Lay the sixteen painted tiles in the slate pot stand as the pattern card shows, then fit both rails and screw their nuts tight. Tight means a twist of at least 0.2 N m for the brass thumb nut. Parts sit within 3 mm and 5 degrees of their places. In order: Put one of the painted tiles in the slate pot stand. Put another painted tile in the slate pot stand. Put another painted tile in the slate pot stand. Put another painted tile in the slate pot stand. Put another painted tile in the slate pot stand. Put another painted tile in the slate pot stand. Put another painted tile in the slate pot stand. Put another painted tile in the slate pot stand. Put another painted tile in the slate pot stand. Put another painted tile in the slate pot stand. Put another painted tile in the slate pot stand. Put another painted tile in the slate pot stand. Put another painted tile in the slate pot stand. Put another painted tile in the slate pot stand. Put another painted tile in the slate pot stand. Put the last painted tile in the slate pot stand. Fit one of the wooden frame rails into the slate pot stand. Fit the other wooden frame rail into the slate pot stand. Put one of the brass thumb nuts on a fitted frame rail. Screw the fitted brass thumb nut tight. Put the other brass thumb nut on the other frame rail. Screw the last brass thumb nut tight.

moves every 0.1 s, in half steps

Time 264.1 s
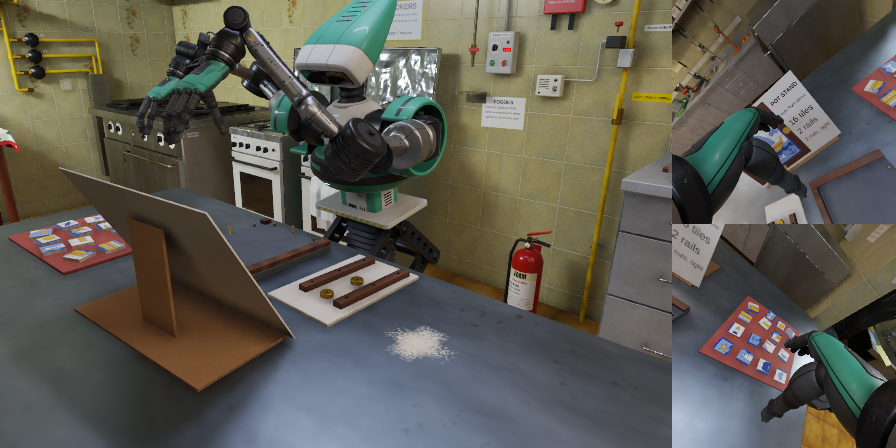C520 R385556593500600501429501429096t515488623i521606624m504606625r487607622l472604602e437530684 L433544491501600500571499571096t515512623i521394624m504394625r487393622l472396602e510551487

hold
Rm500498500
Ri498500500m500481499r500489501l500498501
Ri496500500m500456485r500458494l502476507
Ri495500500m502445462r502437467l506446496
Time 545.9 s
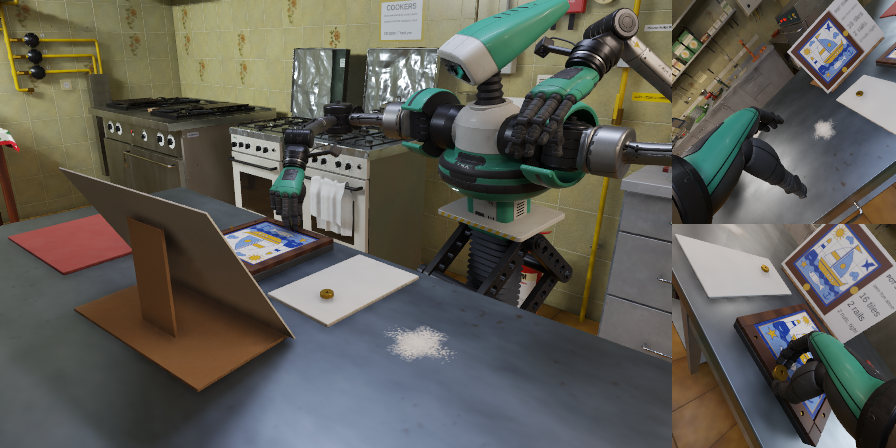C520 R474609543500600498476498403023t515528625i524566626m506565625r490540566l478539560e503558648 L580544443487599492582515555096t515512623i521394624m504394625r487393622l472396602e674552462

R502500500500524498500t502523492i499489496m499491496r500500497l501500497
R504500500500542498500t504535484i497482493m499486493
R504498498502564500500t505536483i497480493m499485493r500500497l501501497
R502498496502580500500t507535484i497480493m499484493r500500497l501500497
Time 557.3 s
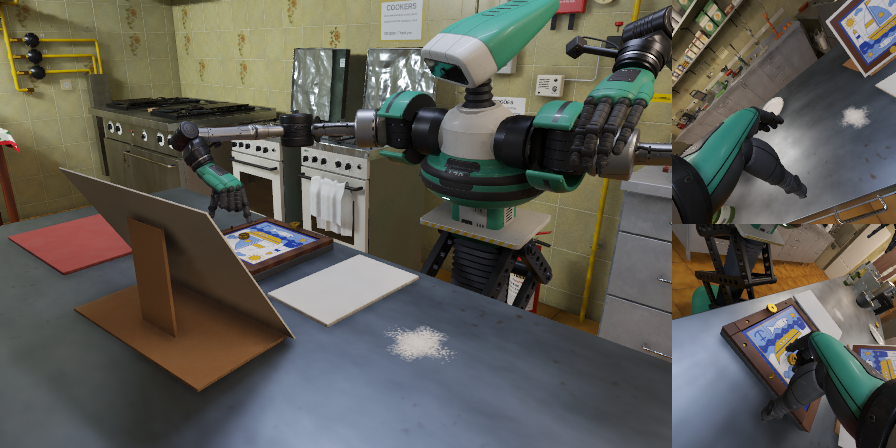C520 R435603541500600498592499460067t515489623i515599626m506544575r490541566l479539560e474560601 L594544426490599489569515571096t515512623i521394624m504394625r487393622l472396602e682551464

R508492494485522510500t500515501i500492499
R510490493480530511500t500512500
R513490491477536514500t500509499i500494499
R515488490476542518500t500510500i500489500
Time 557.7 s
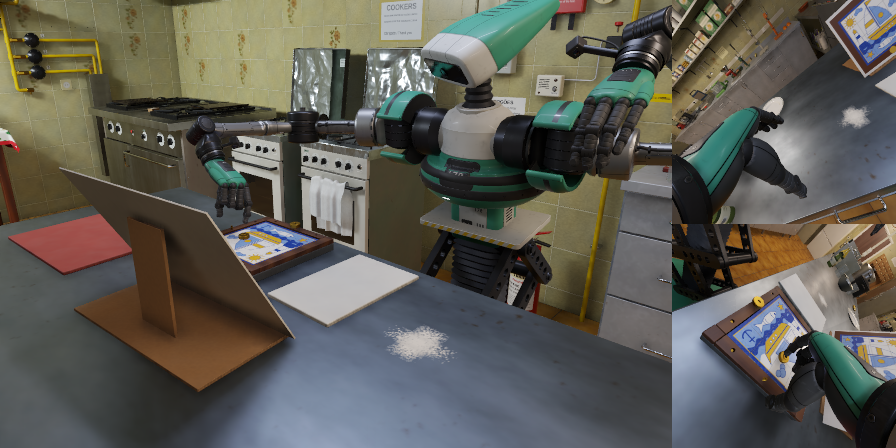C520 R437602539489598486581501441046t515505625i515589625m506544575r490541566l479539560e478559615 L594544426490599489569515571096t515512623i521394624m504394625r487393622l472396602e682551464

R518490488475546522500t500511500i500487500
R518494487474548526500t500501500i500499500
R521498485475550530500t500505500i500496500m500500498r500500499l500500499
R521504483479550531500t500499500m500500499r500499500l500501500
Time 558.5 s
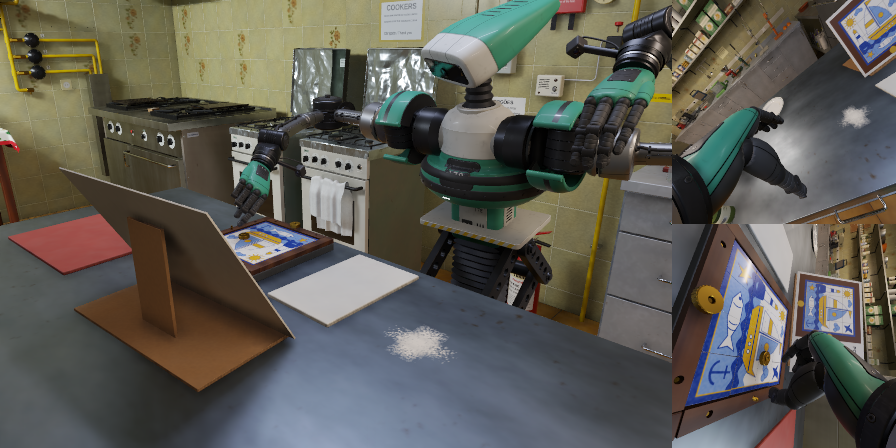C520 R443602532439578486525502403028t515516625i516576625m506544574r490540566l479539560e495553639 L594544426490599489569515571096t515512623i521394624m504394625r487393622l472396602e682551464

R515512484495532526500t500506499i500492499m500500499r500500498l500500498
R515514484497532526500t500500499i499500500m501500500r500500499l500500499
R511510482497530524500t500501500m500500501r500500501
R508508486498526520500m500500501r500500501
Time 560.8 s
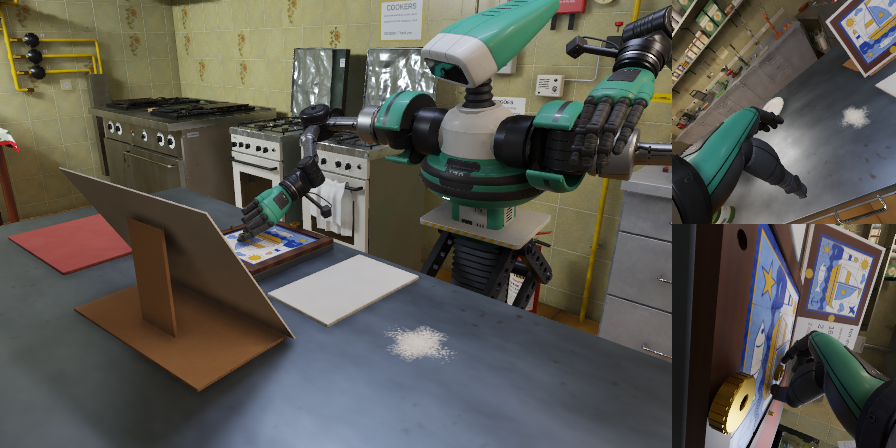C520 R446610528419559507492501400021t514522624i514573625m506543574r490540566l478539559e487559631 L594544426489599489569515571096t515512623i521394624m504394625r487393622l472396602e682551464

Rt501505500i501494500
Ri501494500
Rt502505500i501493500
Rt501505500i501492500
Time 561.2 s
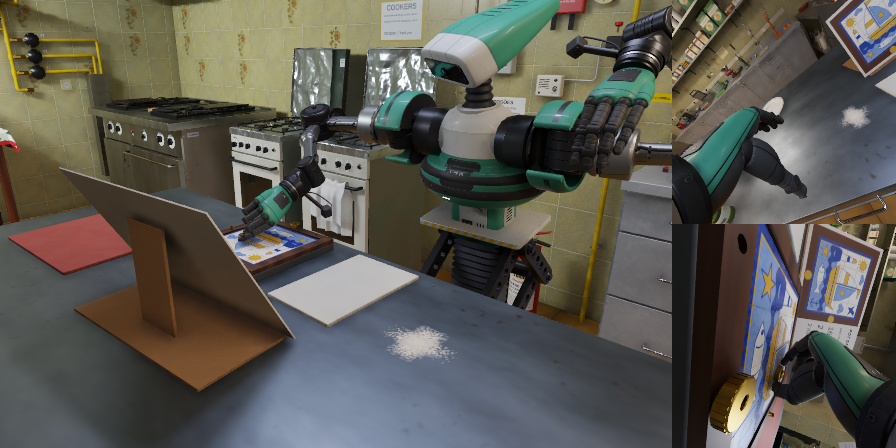C520 R446610528420559507492501400015t514526625i514569626m506543574r490540566l478539559e487559631 L595544426489599489569515571096t515512623i521394624m504394625r487393622l472396602e682551464

Rt501505500i501492500
Rt501505500i501491499
Rt501503499i501493498
Rt502508498i502488497m500500498r500500498l501500499
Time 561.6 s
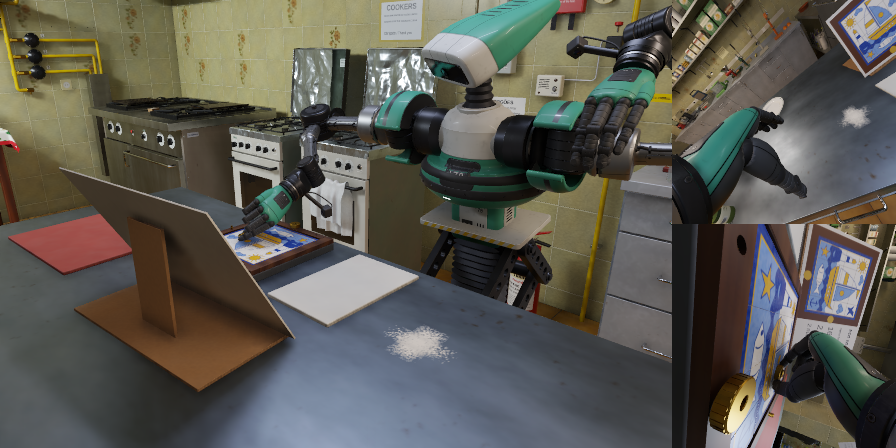C520 R446610528420559507492501400011t514529625i515566627m506543574r490540566l478539559e487559631 L595544426489599489569515571096t515512623i521394624m504394625r487393622l472396602e682551464

Rt502513496i503484495m500500497r500500497l501500497
Rt502515496i503483495m500500497r500500497
Rt502515496i503482495m500500497r500500497
R499504502m500500497r500500497l501501498
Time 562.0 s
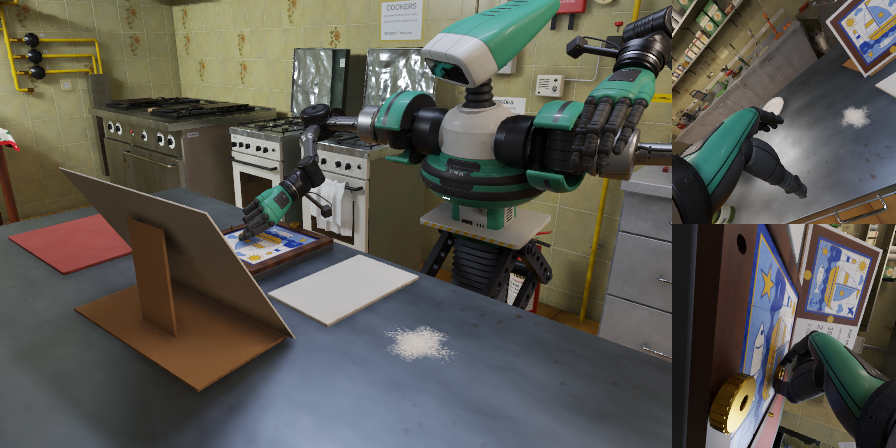C520 R446610528420559507492501400010t514530624i515565626m506544571r490540563l479539556e487559631 L595544426489599489569515571096t515512623i521394624m504394625r487393622l472396602e682551464

R499502502502502501500m500500497r500500497l501501498
R500498500m500500497r500500497l500501498
R498492499501502496500
R498486499501500490500t501513496i502485495m500500497r500501497l500500498
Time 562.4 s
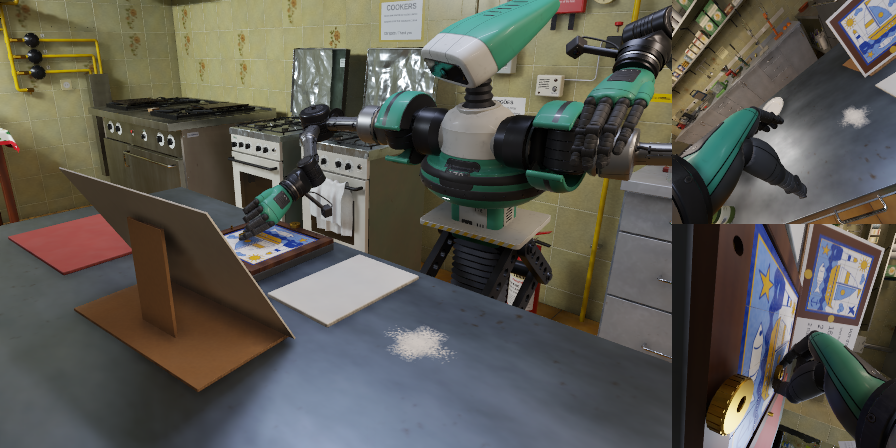C520 R446610528420560508491501400010t515529625i515564626m507544568r490540559l479540554e487559630 L594544426490599489569515571096t515512623i521394624m504394625r487393622l472396602e682551464

R498484501499500481500t500508498i501490497m500500497
R496484501498500472500t500507498i501492497m500500497l500501498
R493484502495502459500t501509498i501492498m500501498r499502499l500501499
R491486502494502448500l500501500
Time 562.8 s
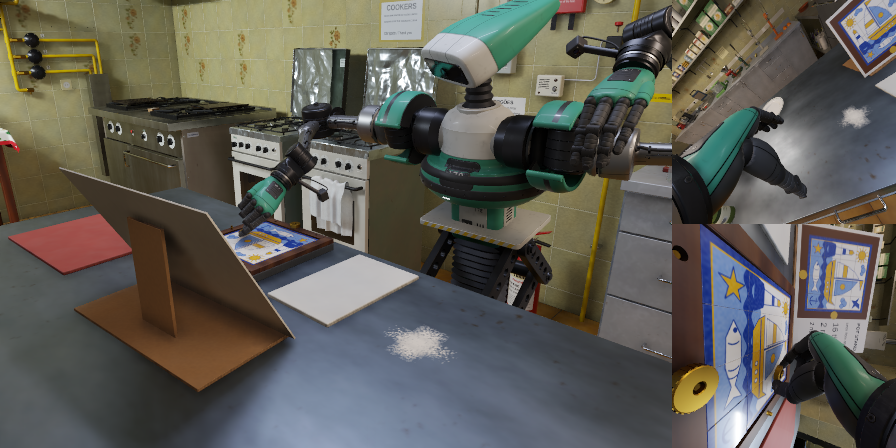C520 R446607528434575508491502400011t515528625i515564626m507544564r490541557l479541552e488557632 L594544426489599489569515571096t515512623i521394624m504394625r487393622l472396602e682551464

R489490501495500438500t501511497i502490497
R487494501494500432500t501512497i502488497
R487494501492500427500t501513496i502486496m500500499r500501499l500500499
R487496501492502425500t501514496i502485496
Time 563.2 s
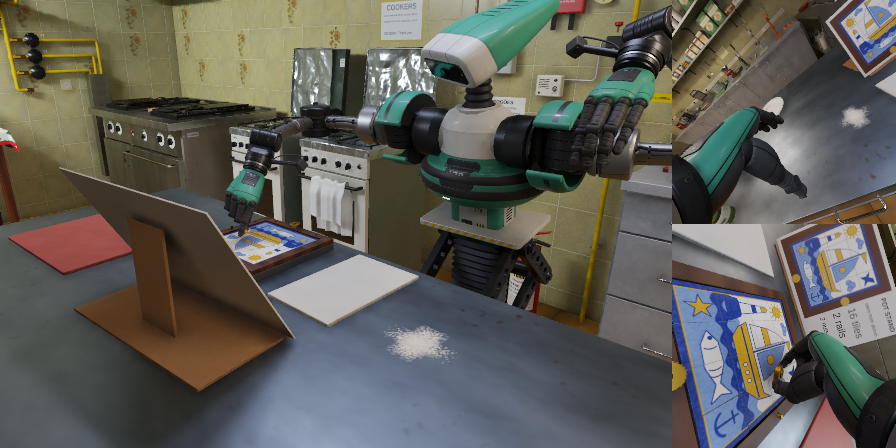C520 R445607528477597505492503400011t515529624i515564626m507545564r490543557l478541552e486558628 L594544426489599489569515571096t515512623i521394624m504394625r487393622l472396602e682551464

R487498501492502427500t501516496i502483495e474508461
R489502501493500429500e475508457
R490502499493500436500
R492504500494500442500t501515496
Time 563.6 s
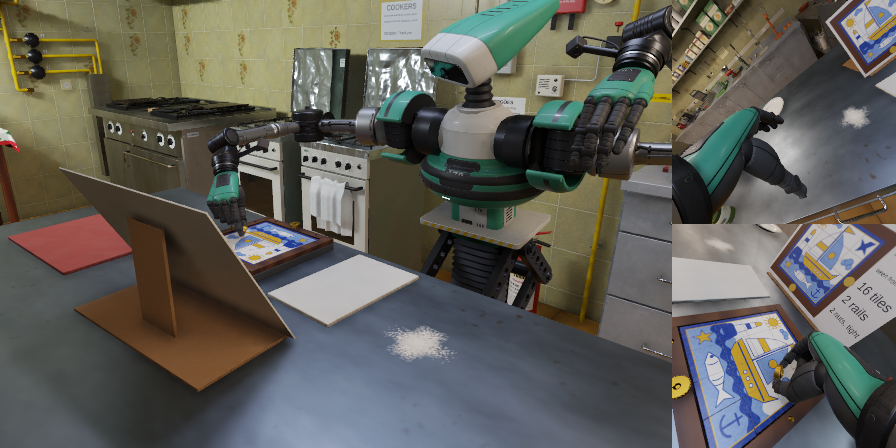C520 R444607528529596500493502400010t515529625i515564626m507545563r490543556l478541551e480560619 L594544426489599489569515571096t515512623i521394624m504394625r487393622l472396602e682551464

R494506500495502453500
R494504500496502463500
R496504501498500477500
R498502501498500485500t501511497i502488497l500501500
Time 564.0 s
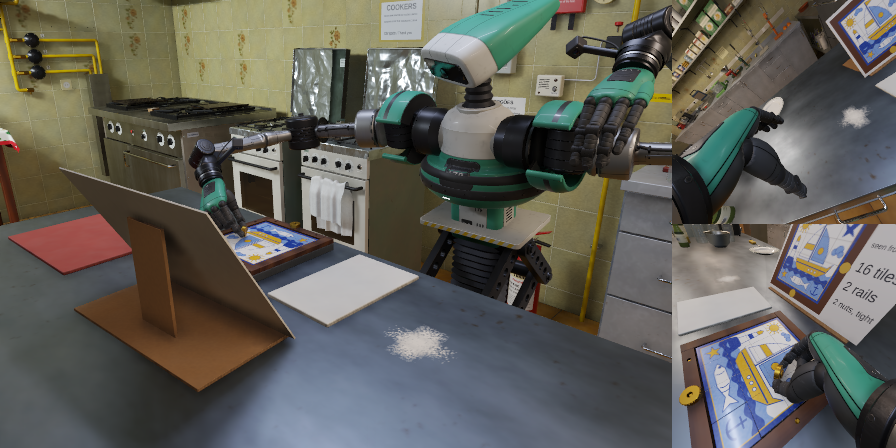C520 R444607528554584497493502400010t515529625i515564626m507545563r490543556l478541551e477563611 L594544426490599489569515571096t515512623i521394624m504394625r487393622l472396602e682551464

R500502500500500492500t500507498i501492498
Rm500500501r500500501l501500501
Rt500508498r500499501
Rm500500502
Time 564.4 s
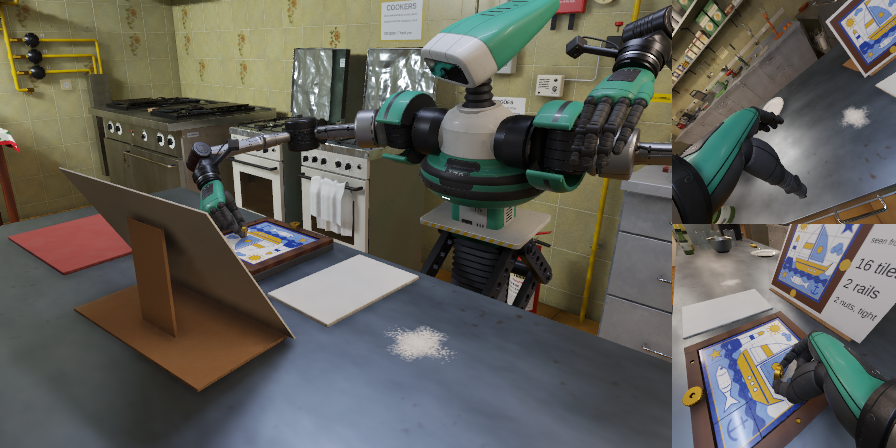C520 R444608528558582498493502400011t514529624i515565626m507545563r490543557l478542552e477564610 L594544426490599489569515571096t515512623i521394624m504394625r487393622l472396602e682551464

hold
hold
R499502502500500494500
R498506501498500487500
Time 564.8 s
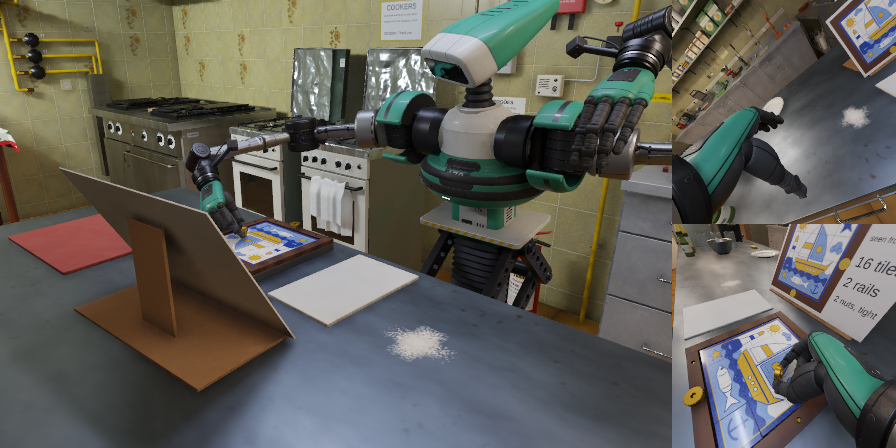C520 R444608528560580497493502400011t514529624i515565626m507545565r490542557l479541552e477564609 L594544426489599489569515571096t515512623i521394624m504394625r487393622l472396602e682551464

R498506499499500489500
hold
R502500501
hold
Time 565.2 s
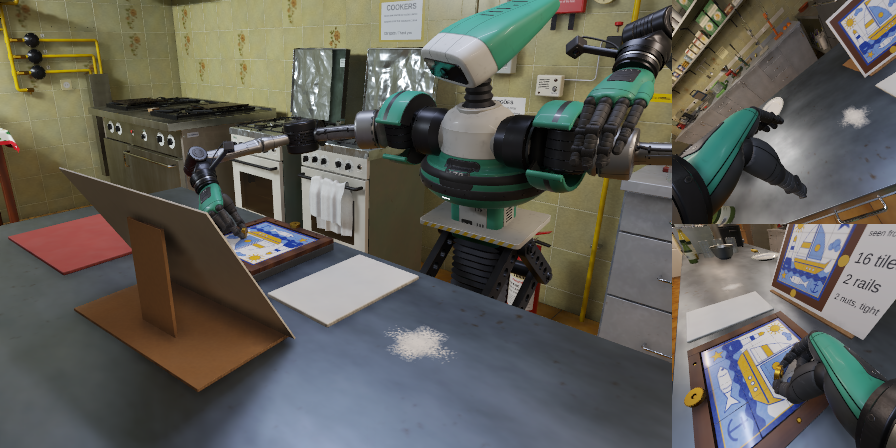C520 R444608528563578497493502400011t514529624i515565626m507545565r490542557l479541552e476565608 L594544426490599489569515571096t515512623i521394624m504394625r487393622l472396602e682551464

hold
hold
Rt501506499i501493499
Rt500502500i500498500
Rt500499500i500501500
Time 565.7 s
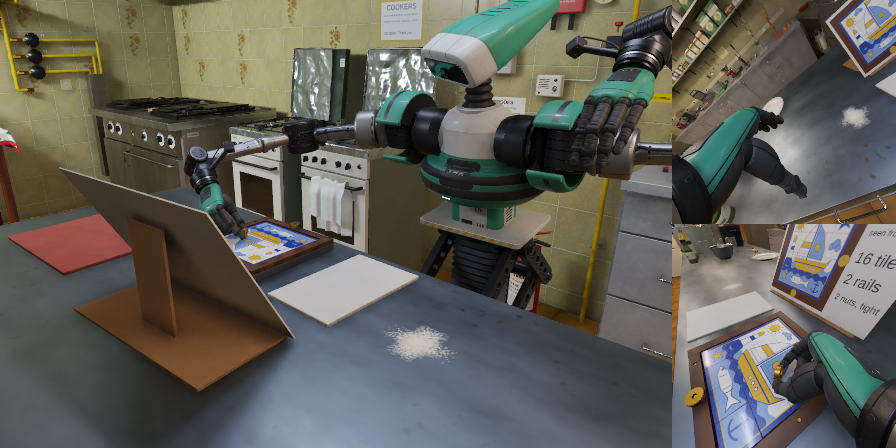C520 R444608528563578497493502400011t514529625i515565626m507545565r490542557l479541552e476565608 L594544426490599489569515571096t515512623i521394624m504394625r487393622l472396602e682551464

R500500500t500499500
Rt500498500i500502500
Rt500497500i500502500
Rt500495499i500506499m500500501r500499501l500499501
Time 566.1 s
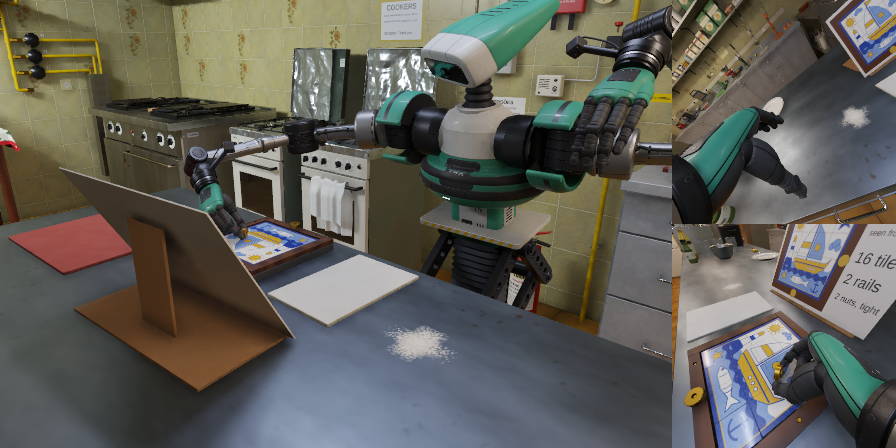C520 R444609528563578497493502400014t514527625i515567627m507545565r490542557l479541552e476565608 L594544426490599489569515571096t515512623i521394624m504394625r487393622l472396602e682551464

Rt501495500m500501503r500500502l500498503
Rt501497500m500499506r500497504l501498503
Rt501499500i500501500m499499507r500499506l501499505
Rm499499506
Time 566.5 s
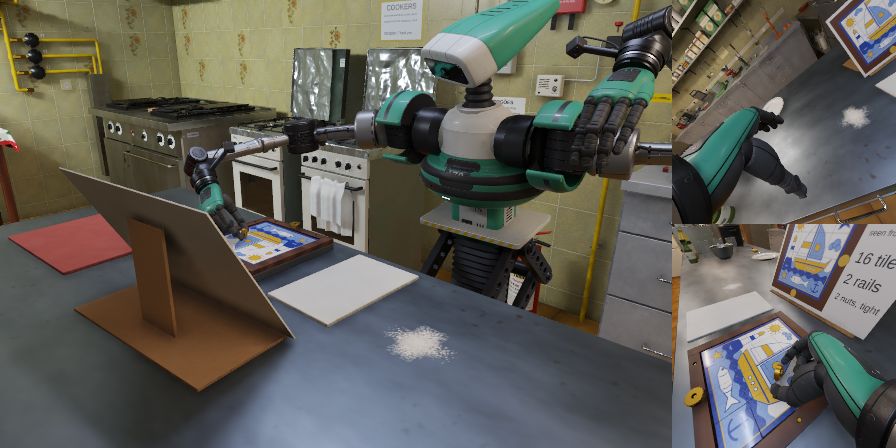C520 R444609528563578497493502400021t515522624i515572626m507544571r490540561l479539556e476565608 L594544426490599489569515571096t515512623i521394624m504394625r487393622l472396602e682551464

Ri500499500r500501503l500500503
Rr500500502l500500502
Rm500500501
hold
Rr500500501
R500500500499500502500
R504500501498500506500
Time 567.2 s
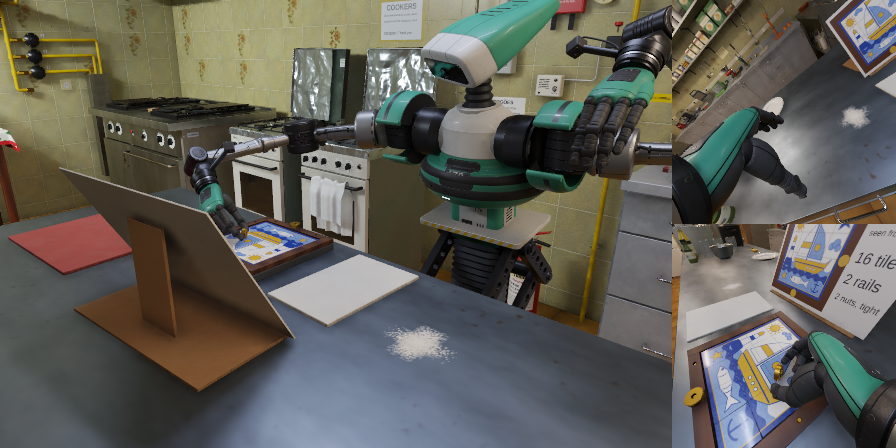C520 R444609528562578497493502400021t515522624i515572626m506543574r490540566l479539559e476565608 L594544426490599489569515571096t515512623i521394624m504394625r487393622l472396602e682551464

R506500502498502514500
R508496500501502527500
R508494500504500538500
R510494501505500549500
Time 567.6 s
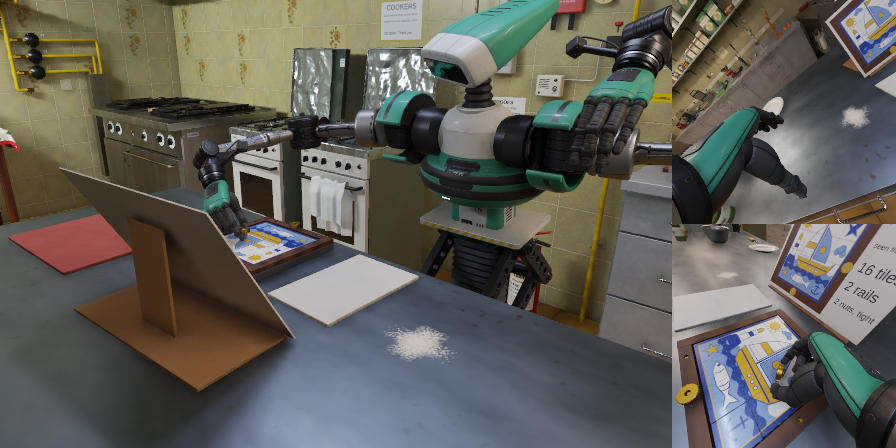C520 R445609528547588497492501400021t515522624i515572626m506543574r490540566l479539559e478563615 L594544426490599489569515571096t515512623i521394624m504394625r487393622l472396602e682551464

R511494499506500560500
R513496499507500569500
R515498500506500573500
R515498498506500573500
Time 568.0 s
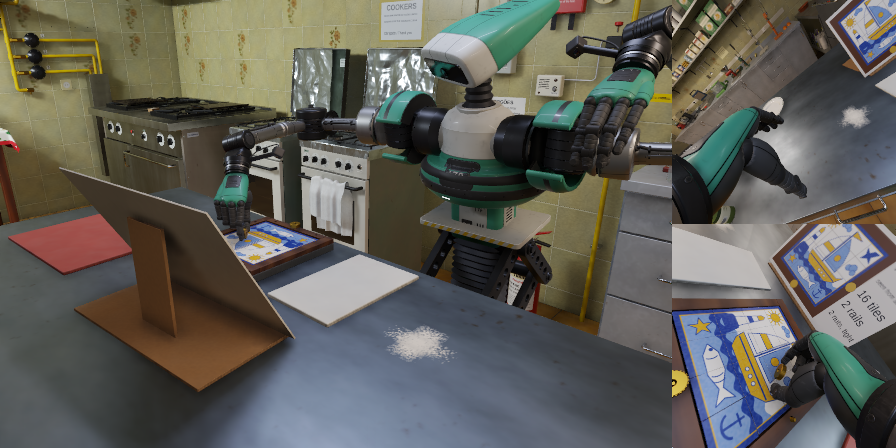C520 R445609528499600501491501400021t515522624i515572626m506543574r490540566l479539559e484558626 L594544426490599489569515571096t515512623i521394624m504394625r487393622l472396602e682551464

R515500498508500573500
R513504498508500573500
R513504499507500571500
R511504499507500564500
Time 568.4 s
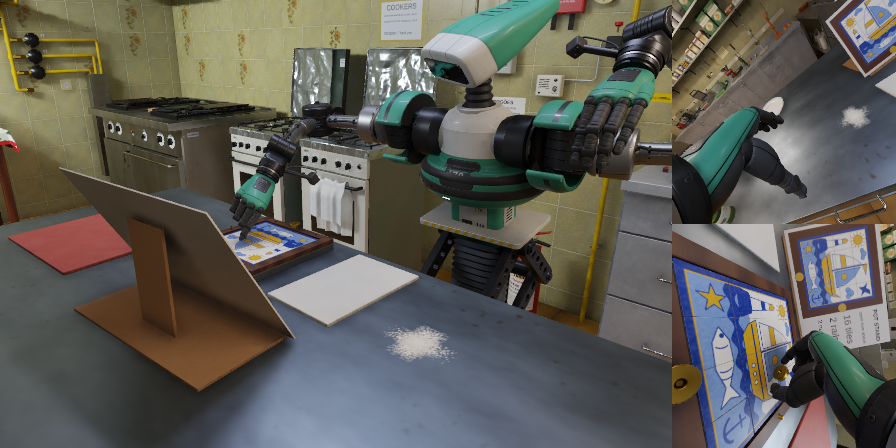C520 R446609528448585506491501400021t515522624i515572626m506543574r490540566l479539559e488557632 L594544426490599489569515571096t515512623i521394624m504394625r487393622l472396602e682551464

R509506498506500558500
R505504497503498549500
R504502499502498538500
R502500501504500524500
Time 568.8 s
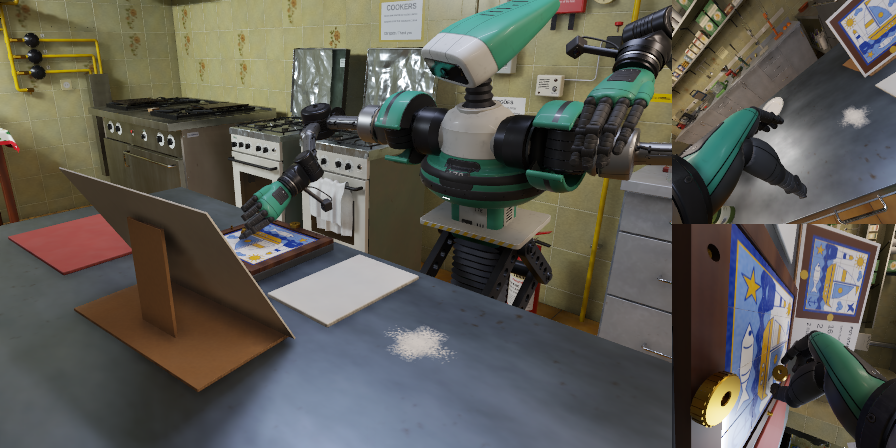C520 R447609528422562507491500400021t515522624i515572626m506543574r490540566l479539559e488558631 L594544426490599489569515571096t515512623i521394624m504394625r487393622l472396602e682551464

R502500501502500513500
R500500500500500506500
hold
hold
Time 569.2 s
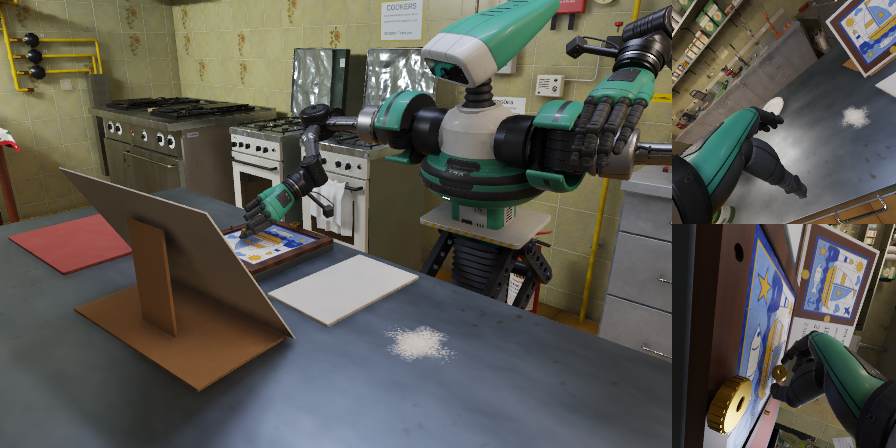C520 R447608528418557507491500400021t515522624i515572626m506543574r490540566l479539559e487559631 L594544426490599489569515571096t515512623i521394624m504394625r487393622l472396602e682551464

hold
hold
R498502499500492500500
R496502501500486500500
hold
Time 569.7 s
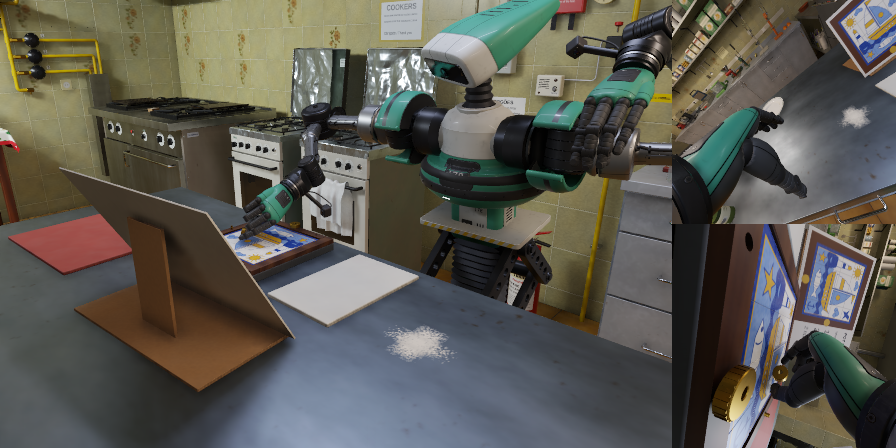C520 R446609528418557503497500400021t515522624i515572626m506543574r490540566l479539559e488558632 L594544426490599489569515571096t515512623i521394624m504394625r487393622l472396602e682551464

R498500501500496500500
R500500500
hold
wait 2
Rt500504500i500494500
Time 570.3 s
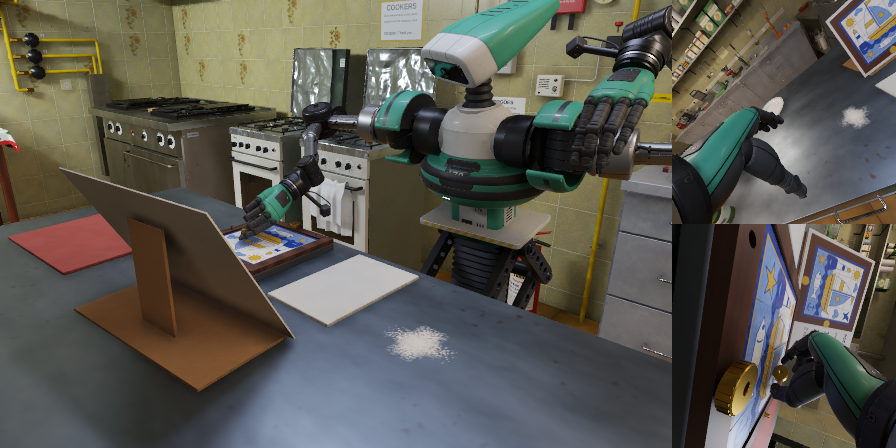C520 R446609528418557502498500400021t515522624i515572626m506543574r490540566l479539559e489558633 L594544426490599489569515571096t515512623i521394624m504394625r487393622l472396602e682551464

hold
Rt500504500i500494500
Rt500504500i500494500
Ri500494500
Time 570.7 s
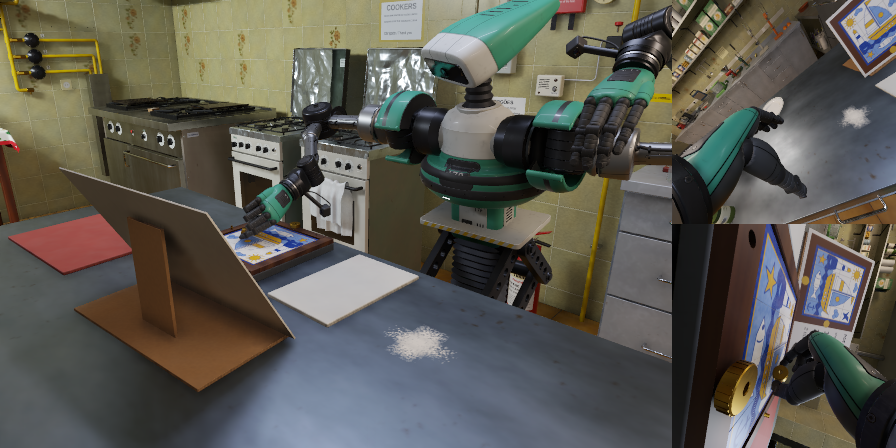C520 R446609528418557502498500400013t515527624i515565626m506544574r490540566l479539559e489558633 L594544426490599489569515571096t515512623i521394624m504394625r487393622l472396602e682551464

Rt500504500i500496500
Rt500503499i501495498
Rt501509498i502490497m500500498r500500498l500500498
Rt501514496i502485495m500500497r500500497
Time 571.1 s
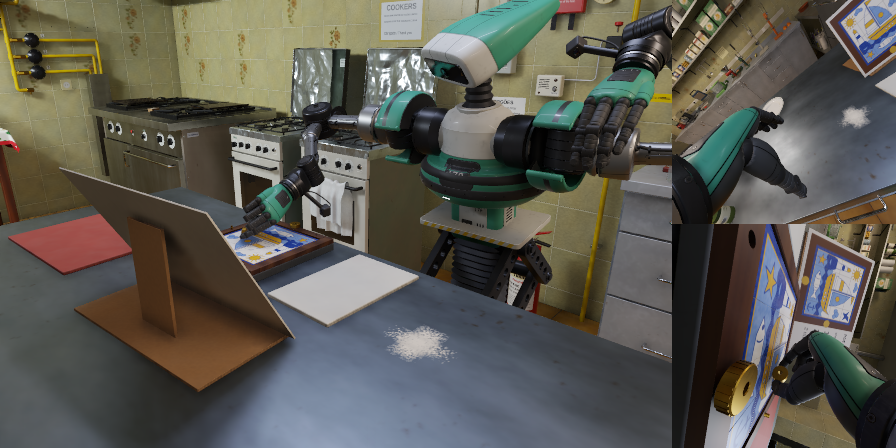C520 R446609528418557502498500400011t515527624i516563625m506544573r490540565l479539558e489558633 L594544426490599489569515571096t515512623i521394624m504394625r487393622l472396602e682551464

Rl501500497
Rt501515496i502486496m500500497r500500497
Rm500500497r500500497l501501498
Rm500500497l501500498
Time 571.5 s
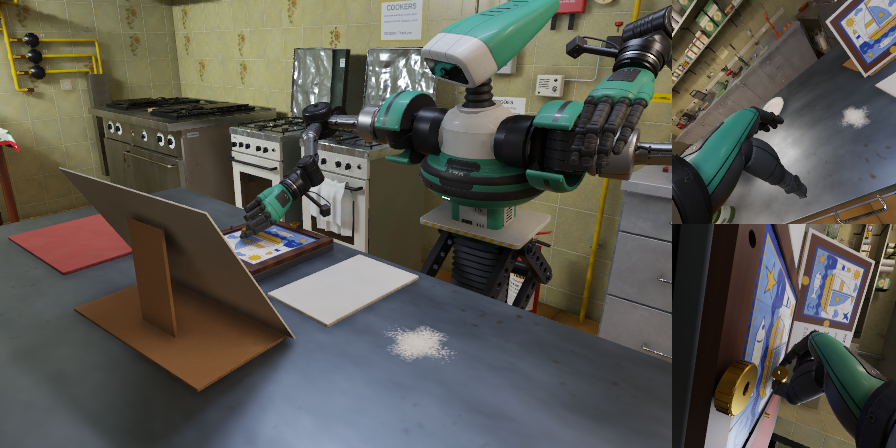C520 R446609528418557502498500400011t515528624i516562626m506544570r490540561l479540555e489558633 L594544426490599489569515571096t515512623i521394624m504394625r487393622l472396602e682551464

Rm500500497r500500497l500500498
hold
Ri502486495m500500497r500501497l500500498
R500496500
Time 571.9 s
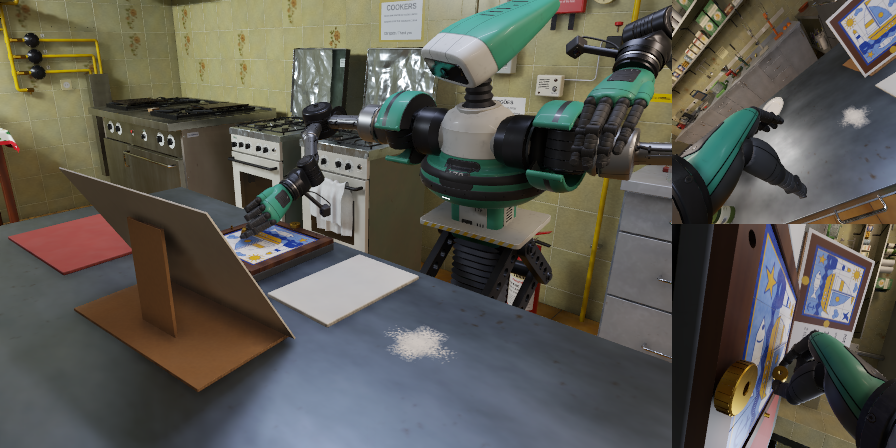C520 R446609528418557502498500400011t515528624i516562626m506544566r490541558l479540553e489558633 L594544426490599489569515571096t515512623i521394624m504394625r487393622l472396602e682551464

R500492500501500498500m500500497r500501498l500501498
R498490499499500489500
R496490501498500477500t502515496m500501498r499501499
R496490501498500464500
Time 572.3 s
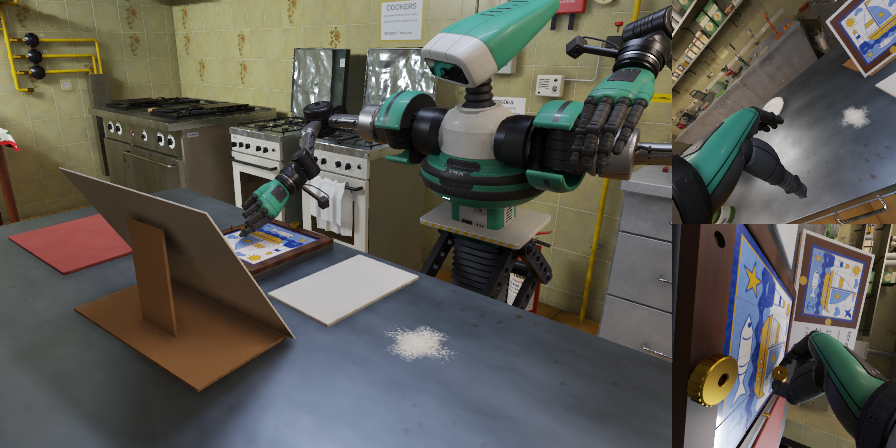C520 R446608528425566502498500400011t515527624i516562625m506545564r490542557l479540552e489557633 L594544426490599489569515571096t515512623i521394624m504394625r487393622l472396602e682551464

R494490500499502454500m500501499r499501499l500501499
R491492502497502445500
R489492501495500436500
R487494501495500430500
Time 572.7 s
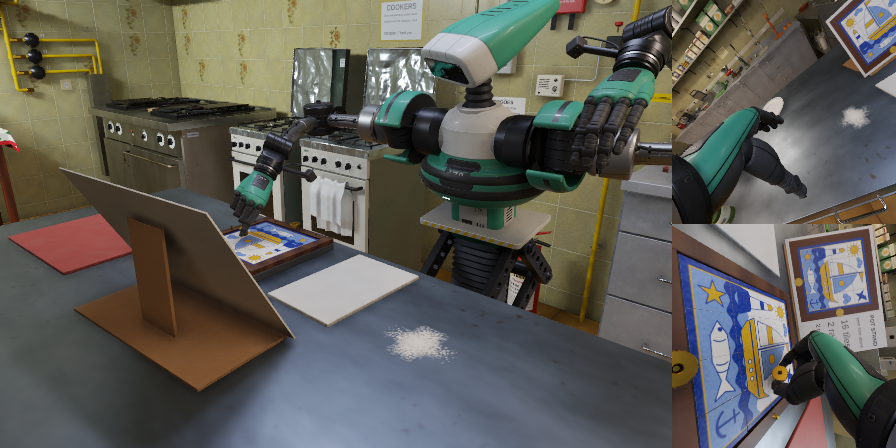C520 R445607528453588502497500400011t516527624i516562625m506545563r490542556l478541551e489556632 L594544426489599489569515571096t515512623i521394624m504394625r487393622l472396602e682551464

R488496499494500426500
R490500499494500426500
R490502499494502426500e470508458
R490504499494502432500e470510452
